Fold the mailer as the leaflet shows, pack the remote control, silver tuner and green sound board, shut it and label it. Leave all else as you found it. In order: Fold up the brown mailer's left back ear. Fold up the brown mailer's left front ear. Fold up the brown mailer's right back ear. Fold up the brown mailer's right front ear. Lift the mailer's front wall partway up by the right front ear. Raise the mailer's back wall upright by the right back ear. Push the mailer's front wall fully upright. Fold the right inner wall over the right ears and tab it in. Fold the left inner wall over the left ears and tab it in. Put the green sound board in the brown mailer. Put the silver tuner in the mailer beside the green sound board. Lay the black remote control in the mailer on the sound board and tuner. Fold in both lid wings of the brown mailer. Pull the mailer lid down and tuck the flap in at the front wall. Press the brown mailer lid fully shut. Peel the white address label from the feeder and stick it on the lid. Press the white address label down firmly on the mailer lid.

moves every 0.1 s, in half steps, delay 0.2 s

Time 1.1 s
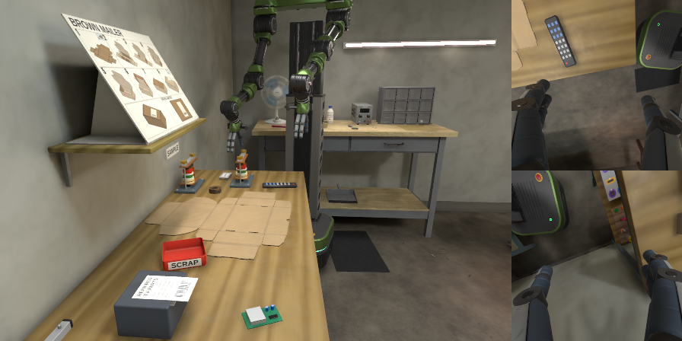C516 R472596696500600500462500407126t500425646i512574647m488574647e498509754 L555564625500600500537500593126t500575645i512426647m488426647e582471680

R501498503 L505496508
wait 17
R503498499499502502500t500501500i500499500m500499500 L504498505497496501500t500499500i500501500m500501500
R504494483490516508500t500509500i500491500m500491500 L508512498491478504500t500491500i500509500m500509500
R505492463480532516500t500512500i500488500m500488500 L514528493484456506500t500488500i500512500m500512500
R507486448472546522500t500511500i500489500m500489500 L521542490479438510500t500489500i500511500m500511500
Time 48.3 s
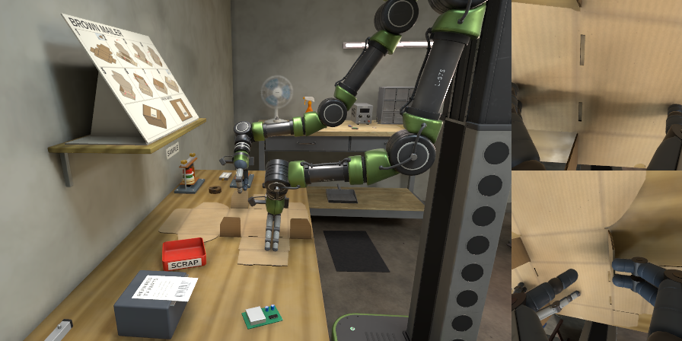C516 R486604535498597477509523597043t500467630i512527629m488527629e572534557 L513623487492600500508500600126t500603627i512397628m488397628e596546447

R500524452i500505502m500505503
R499534450i500506502m500506503
R499542450i500507503m500507503 Lm500509506
R497542456i500503501m500506502
R497536467i500500499m500503500
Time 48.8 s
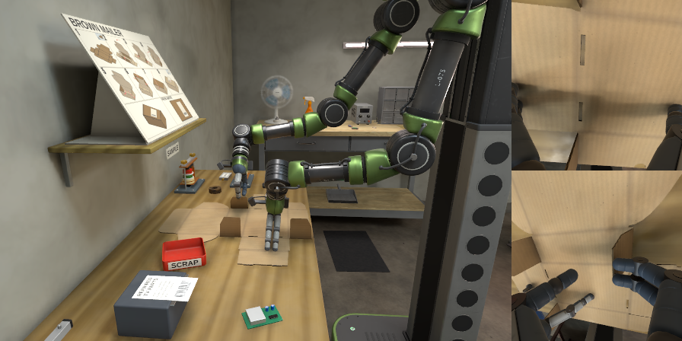C516 R486608524498597477509523597047t500467630i512531631m488531632e570532553 L513623487492600500508501600126t500603627i512398628m488397628e596546447

R500534478 Lm500510506
R500530488i500499499
R500530493m500500499
R500528496m500499499 Lm500509506
R500524496m500499499
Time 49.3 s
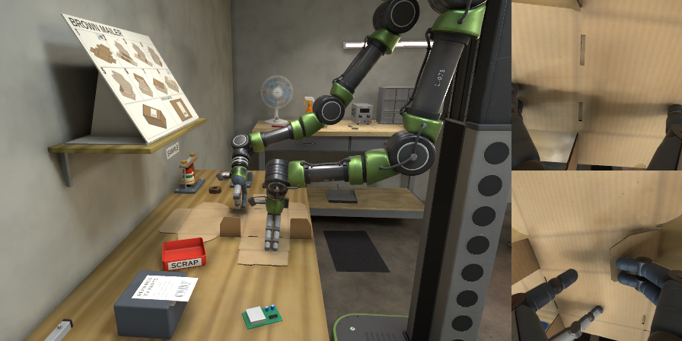C516 R485615518498597476509524597049t500467630i512532631m488534632e566530551 L513623487492600500508501600126t500603627i512398628m488398628e596546447

R499518497m500499500
R501512498m500499500 Lt500498502
R499500497m500499500
R499470497m500499501
R499434494 Lt500496503
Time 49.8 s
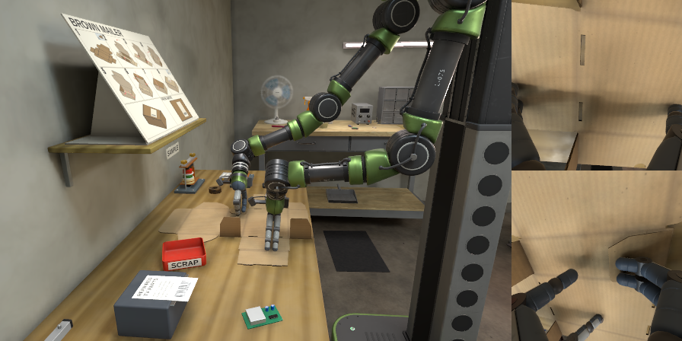C516 R485619518498597477509524597048t500467630i512531630m488533630e563528551 L513624487492600500508501600126t500604626i512398628m488398628e596546447

R500402496 Lt500495504
R504394505 Lm500509506
R507410545 Lt500495504
R509436594
R511466635
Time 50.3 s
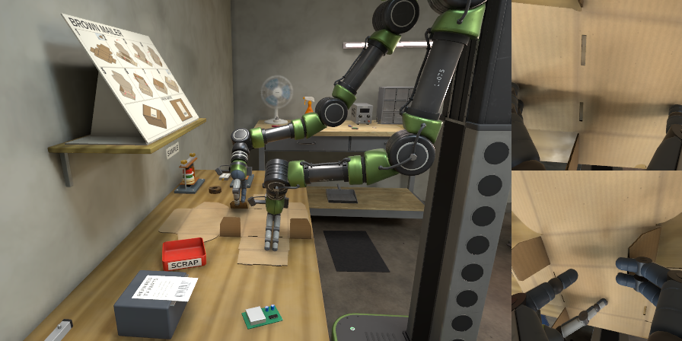C516 R485604518498597476509524597048t500467630i512532631m488532631e572534552 L513623487492600499508501600126t500604626i512398629m488398629e596546447

R516486653 Lt500495504
R536502649
R562510630 L508522498498500499500
R600520585 Lt500494505
R630526538
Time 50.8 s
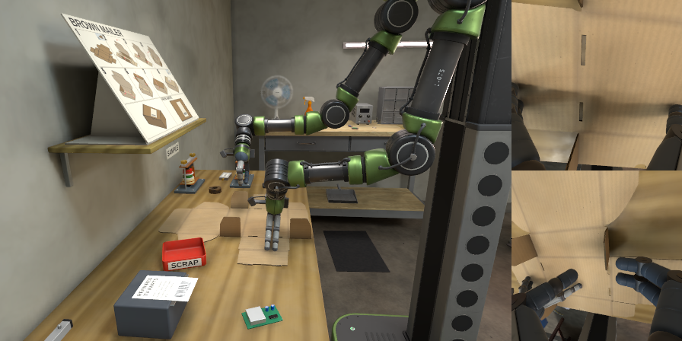C516 R489598544498597476509524597048t500467630i512532631m488532631e577536561 L513623487492600499508501600126t500604626i512398629m488398629e596546447

R650532503 Lm500508506
R657534489
R657534484
R654540485
R633562485 Lt500493505
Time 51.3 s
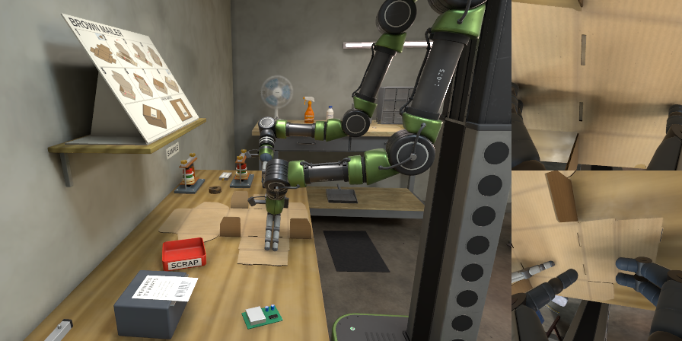C516 R516604551497597476509524597048t500467630i512532631m488532631e605546558 L513624487492600500508501600126t500604626i512398629m488397628e596546447

R603582487
R562572492 Lm500509507
hold
Lm500510507
Lt500495504
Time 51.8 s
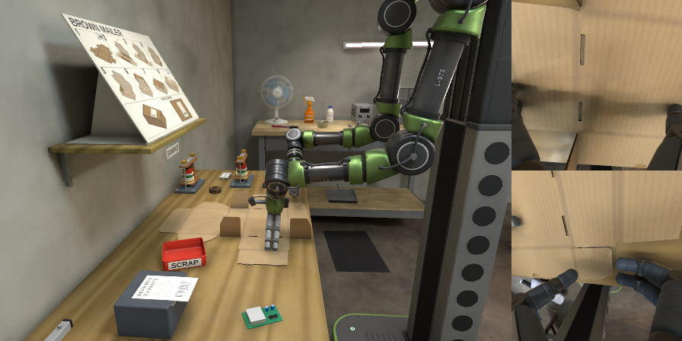C516 R539616548498597476509524597048t500467630i512532631m488532631e622547553 L513623487492600500508500600126t500602627i512397628m488397628e596546447

hold
R500500500 Lm500511508
R497508498 Lt500495504
R493524496500498500500
R493530493
hold
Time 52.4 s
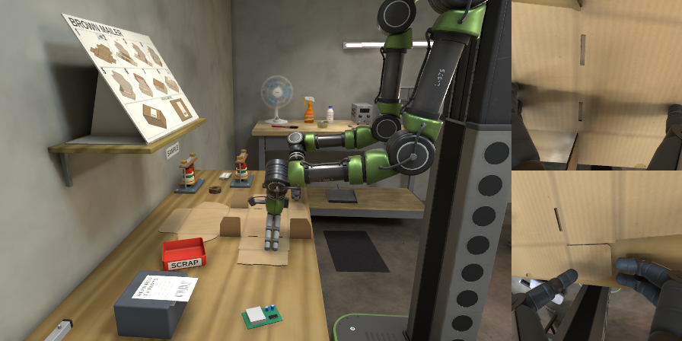C516 R539618548498597476509524597048t500467630i512532631m488532631e621547553 L513623487492600500508501600126t500603627i512397628m488397628e596546447

R497510493
R498504492 Lm500511508
R499502487
R498502485
R500502486
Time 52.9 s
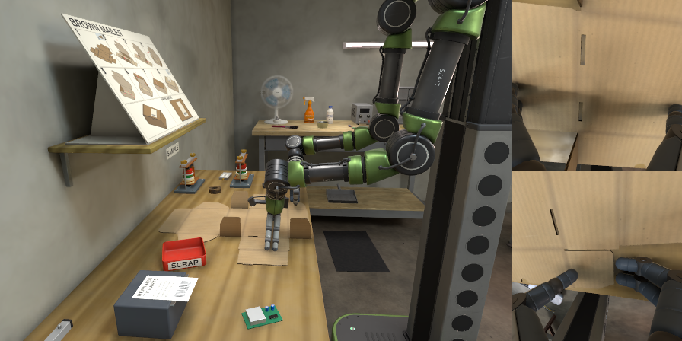C516 R538621547498597476508524597048t500467630i512532631m488532631e620547553 L513623487492600500508501600126t500603626i512397628m488397628e596546447

Lm500512508
R500500493
R500494496i500497500m500497500
R500492496
Ri500496500
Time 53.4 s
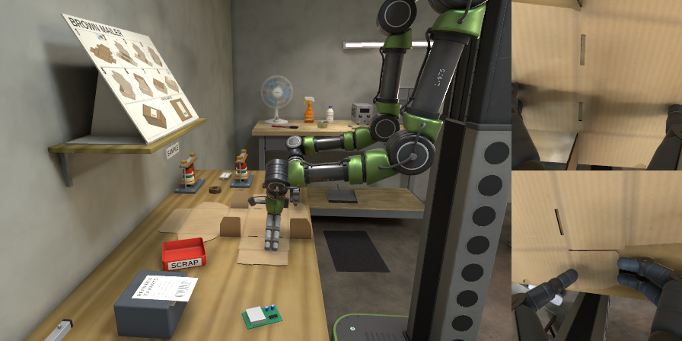C516 R538621546498597477508523597050t500467630i512534631m488534631e620547553 L513623487492600500508501600126t500603626i512398628m488398628e596546447

Rm500496499 Lt500494505
Ri500495499m500495499
hold
Ri500494499m500494499
R500498496
R499492494i500494498m500494498
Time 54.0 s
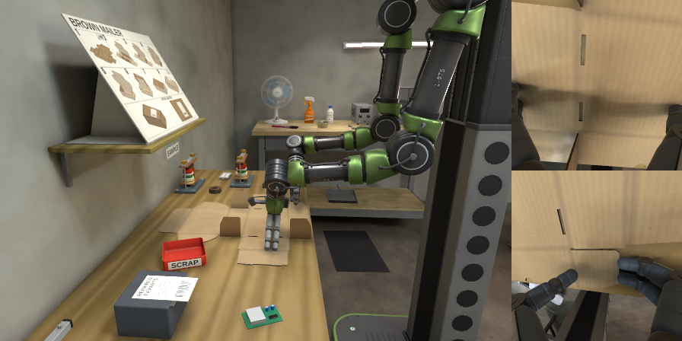C516 R538620545498597476508524597050t500467630i512534631m488534631e621547553 L513623487492600500508501600126t500604626i512398628m488398628e596546447

R498486492i500494498m500494498
R498478489i500493498m500493498
R498474485
R497468482 Lt500493506
R498466477m500493498
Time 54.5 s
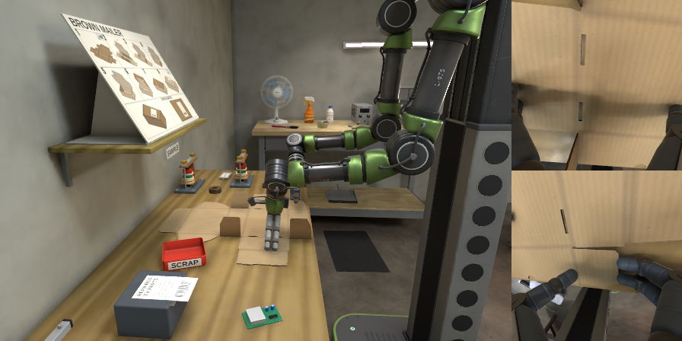C516 R538617545498597477508523597049t500467630i512533631m488533631e622547553 L513623487492600500508501600126t500603626i512398628m488398628e596546447

R497464472i500492498
R497466467m500492498
R496468462
R496472457
R495476452m500495500 Lt500492506
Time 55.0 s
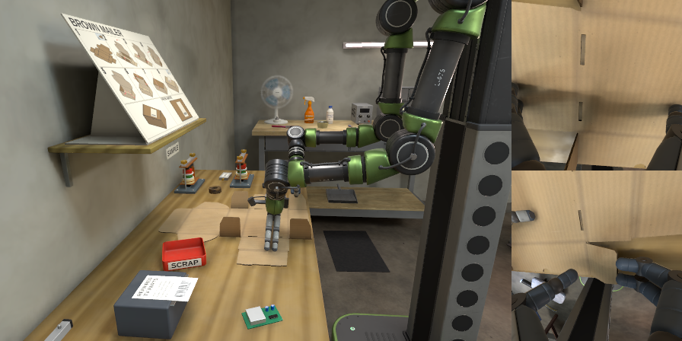C516 R538609541498597477508523597047t500467630i512531629m488531629e624547553 L513623487492600500509501600126t500604626i512398628m488398628e596546447

R495482449m500497502 Lm500511508
R496488447i500499502m500499502
R495492445i500501503m500502503 Li500500499
R495500445i500503503m500504503 Li500500499
R496506447i500505503m500505503 Li500500499
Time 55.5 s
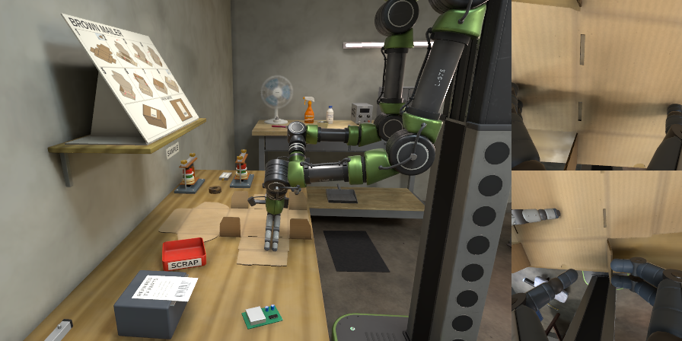C516 R537605531498597477508523597041t500467630i512525629m488525629e625547553 L513623487492600500509500600126t500602627i512398629m488397628e596546447

R495514452i500505503m500506503 Lt500494505i500499499
R496522455i500506503m500507503
R496532450i500507503m500507503 Li500498499
R496542447i500508503m500508503 Lm500512509
R496540455i500505501m500503500 Li500499499
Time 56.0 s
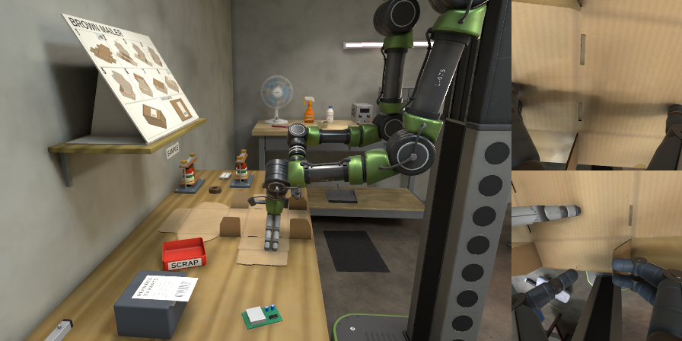C516 R536607521498597477508523597046t500467630i512530631m488530632e624547553 L513623487492600500508501600126t500603626i512398628m488397628e596546447

R497536467i500502500m500499499
R498534480i500501499m500498498 Li500501500m500513509
R500532488i500500499
R500530493i500499499
R499528494i500499499 Lm500513509
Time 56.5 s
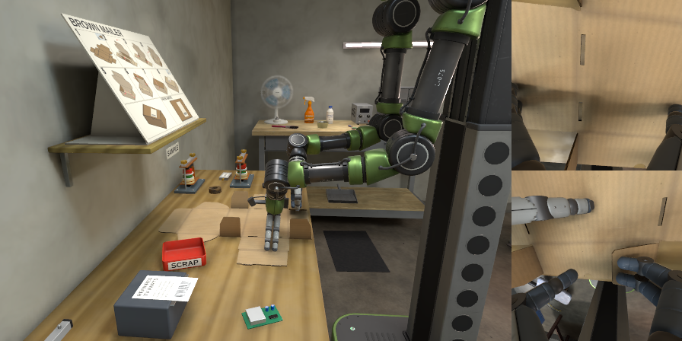C516 R536614514498597476508524597049t500467630i512534632m488532631e622547553 L513623487492600500508501600126t500603626i512398629m488397628e596546447

R498524496i500499499
R499520497i500499499
Ri500499500
R500502500i500499501
R499470497i500499501
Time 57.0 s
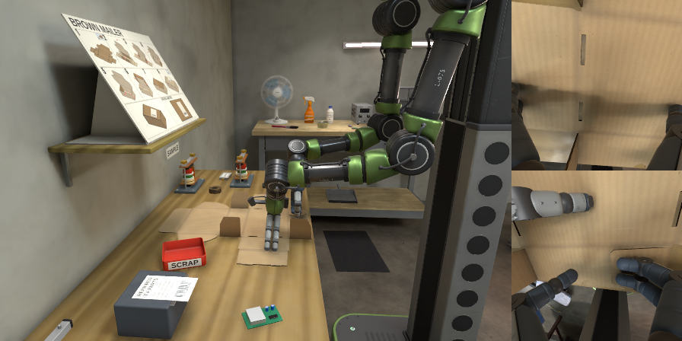C516 R536619513498597476508524597048t500467630i512533630m488531630e621547553 L513623487492600500508501600126t500603626i512398629m488398628e596546447

R499434497i500499501m500501501
R498402496 Lt500492506i500498499
R502394501t500504500i500495500m500496500
R508412524507500504500t500512500i500489500m500489500 Li500499499
R515438555516500508500t500506498i500496499m500496499
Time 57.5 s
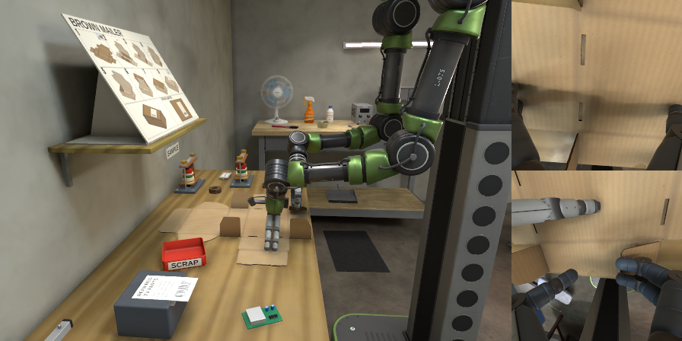C516 R536606513498597476508524597046t500467630i512531631m488531631e623547554 L513623487492600500508501600126t500603627i512396628m488398628e596546447

R522468585523502512500t500502500i500498500m500498500 Li500501501
R525490599525502513500t500502500i500499500m500499500 Li500501501
R525516599526502514500t500510496i500493498m500493498
R522532585525500513500t500503500i500497500m500497500 Lt500494505
R514532556518500509500t500502500i500498500m500498500 Li500501501
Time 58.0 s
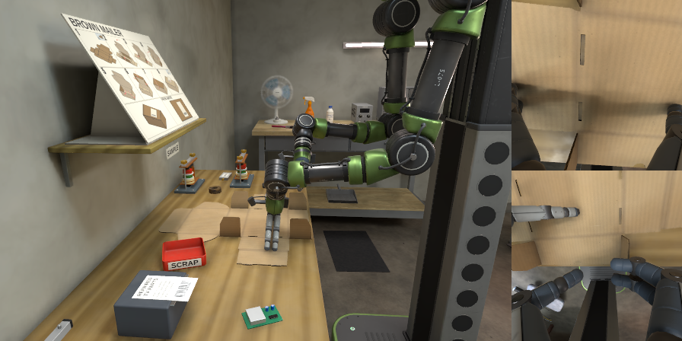C516 R540599528490599489507511599030t500477629i512524630m488524630e632546554 L513623487492600500508501600126t500602627i512397628m488397628e596546447

R506520528511500505500t500507497i500494498m500494498
Rt500501500i500499500m500499500 Li500502501
Rt500506498i500495499m500495499
Rt500495503i500502502m500501502
hold
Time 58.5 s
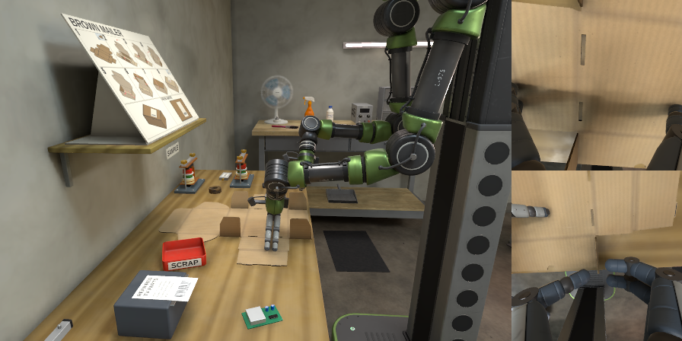C516 R541603536486599498507503600019t500483627i512519629m488519629e636546553 L513623487492600500508501600126t500603626i512398629m488398628e596546447

hold
hold
R497500501m500501500
R497502501 Lt500492506
hold
Li500500499
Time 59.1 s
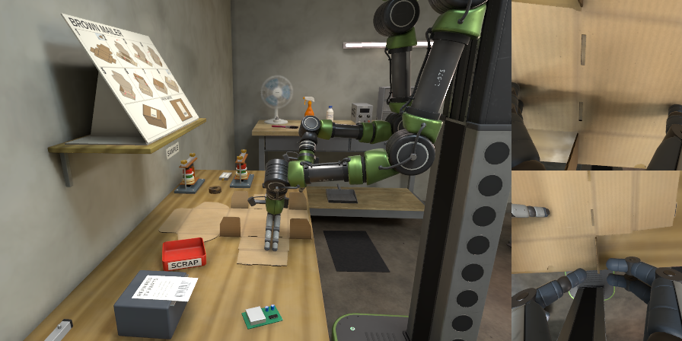C516 R541603536486599498507503600025t500478629i512520631m488520631e636546553 L513623487492600500508501600126t500603626i512398629m488398629e596546447

Li500499499
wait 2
R498520499
R499540497 Li500499499
R499558497 Lt500494505
R501560498t500504500i500496500m500496500
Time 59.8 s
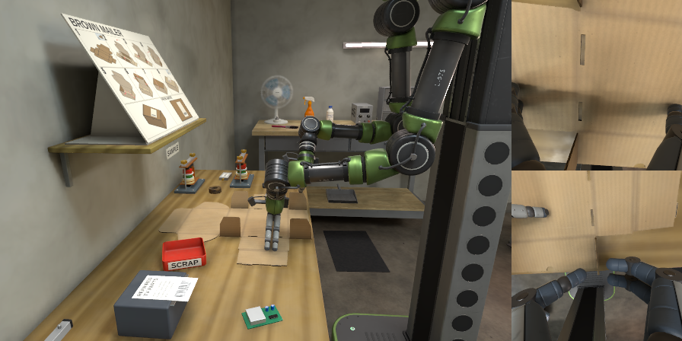C516 R541605535486599498507503600025t500478629i512520631m488521631e636546553 L513623487492600500508501600126t500603627i512398629m488398628e596546447

R499544497t500505500i500495500m500495500
Rt500505500i500495500m500495500
Rt500505500i500495500m500495500
Rt500505500i500495500m500495500 Lt500493506i500498499
Rt500505500i500495500m500495500
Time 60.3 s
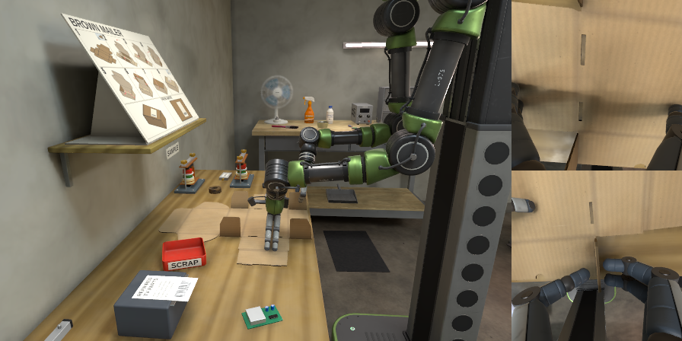C516 R541613535486599498507503600014t500484629i512515631m488515631e635546553 L513623487492600500508501600126t500603626i512398629m488398628e596546447

Rt500505500i500495500m500495500 Li500499499
Rt500505500i500495500m500495500 Li500501501
Rt500505500i500495500m500495500 Lt500492507i500502501
Rt500505500i500495500m500495500
Rt500501499i500499499m500499499
